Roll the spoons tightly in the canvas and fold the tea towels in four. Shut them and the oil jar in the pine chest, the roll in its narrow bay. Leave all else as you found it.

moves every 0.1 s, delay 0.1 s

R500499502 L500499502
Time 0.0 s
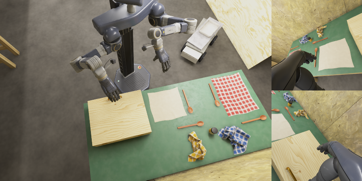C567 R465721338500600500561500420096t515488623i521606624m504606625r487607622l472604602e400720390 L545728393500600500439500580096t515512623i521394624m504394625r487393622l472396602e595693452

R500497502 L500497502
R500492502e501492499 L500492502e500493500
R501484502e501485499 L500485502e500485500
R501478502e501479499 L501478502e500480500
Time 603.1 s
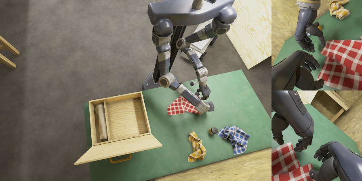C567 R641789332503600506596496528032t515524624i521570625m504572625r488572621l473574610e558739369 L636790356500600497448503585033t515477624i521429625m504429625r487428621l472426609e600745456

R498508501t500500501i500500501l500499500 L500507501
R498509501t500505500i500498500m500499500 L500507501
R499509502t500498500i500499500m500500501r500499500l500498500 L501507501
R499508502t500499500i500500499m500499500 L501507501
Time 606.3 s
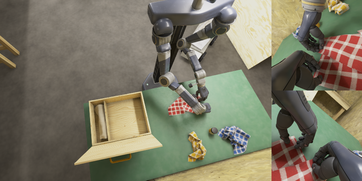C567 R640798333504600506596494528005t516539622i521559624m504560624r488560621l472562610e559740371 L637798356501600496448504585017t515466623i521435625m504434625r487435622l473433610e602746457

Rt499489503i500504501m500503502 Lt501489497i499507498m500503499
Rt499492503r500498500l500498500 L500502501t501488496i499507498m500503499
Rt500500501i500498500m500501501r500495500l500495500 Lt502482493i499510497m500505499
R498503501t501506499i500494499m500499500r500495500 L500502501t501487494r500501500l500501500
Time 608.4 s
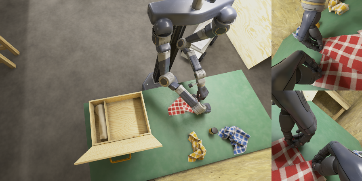C567 R639798333504600506596495528000t516543625i521553626m504553625r488548622l472549609e558740371 L637798357501600496448504585000t515456625i521446626m504447626r487453622l472451610e602746457

Rt499505500m500495500 L500502501i500507498m500506499
Rt500504500i500497499m500499500 Lt501484495i499510496m500503498
R499503500t501514494i499489496m500497498 Lt503471488i497517493m500505496
Rt502529487i497481492m500492496 Lt505461480i496523489m501507495
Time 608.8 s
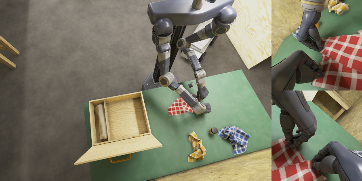C567 R639798333504600506596495528000t516544626i522553626m504550626r487547622l472549609e558740371 L637798357501600496448503585000t515455625i523449626m504451625r487453622l472451610e602746457

Rt504537480i496475489m501490495 Li495522490
L501501501i493518491
Rm501492496 Lt505471483
L501501501500499500500i496520490
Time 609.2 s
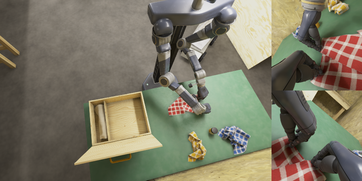C567 R639798332504600506596495528000t516550623i524550626m506547624r487547622l472549609e559740371 L637798356500600496448503585000t515447623i523450625m505451624r487453622l472451610e602746457

hold
Lm500508496
hold
R499499502 L500498502
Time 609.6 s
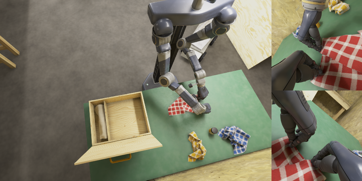C567 R639798332504600506596495528000t517550624i524551626m507547624r487547622l472549609e559740371 L637798356500600496447503585000t514447622i522451625m504451624r487453622l472451610e602746456

R499490502 L500490502
R500480502t503532482 L500481501
R500476501 L500476501
R500479501 L500479501
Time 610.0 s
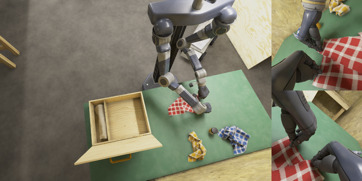C567 R639793333503600506596495528000t517550624i524552626m507547624r487547622l472549609e557740370 L637793357500600496447503585000t514446622i522451625m503451624r487453622l472451610e601745456

R500488501 L500488501
Rt498493501i497499499m497504501r500504500l500504500 Lt501511501i499499500m500498501r500496500l500496500
Lt500511501i500498500
Li501498501
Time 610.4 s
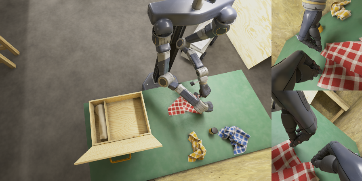C567 R639789333503600506596495528000t516549624i523553626m505547624r487549622l472551609e557740370 L637788357501600496447503585000t513448622i522451625m503451624r487452622l472450610e600745456

Rt501506496i498491497m499500500 Lt500504500i501500500m500499501
Rt501507496i499491497 Li501499501
Rt500501498i499495498m499502501 Lt499504500i501498501
Rt500496501i500498500m499503502 Lt498504500m499498502
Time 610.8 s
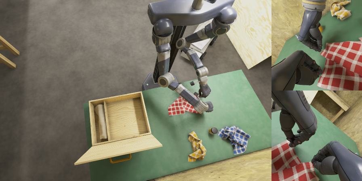C567 R639789333503600506596495528000t514549622i522552626m504547624r487551622l472553609e557740370 L637788357500600497447503585000t514450621i523452625m503452624r487449622l472448610e600745456

Rt500497500 Lt498504500i501497501
R500499501m499504502 Lt497505500i502497501m499497502l500499500
R500497500t499494500i500501500m499506502r500502500l500502500 L498500501t497508501i503494502m499494502r500497500l500497500
R500496499t499489501i500505500m498509502r500505500l500505500 L497501500499500500500t497513501i503491502m499491502r500494500l500495500
